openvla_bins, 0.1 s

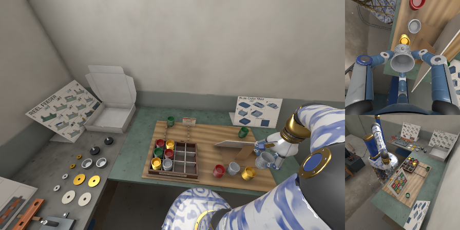R 398 183 523, 1 72 69, 32 -65 69, 45, tips 0 -30 146, 26 15 146, -26 15 146. Base. Camera 1566, 0 -73 -68

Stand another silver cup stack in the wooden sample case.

106 120 129 128 128 128 55 128 128 128 128 128 128 128 128 128 128 128 128
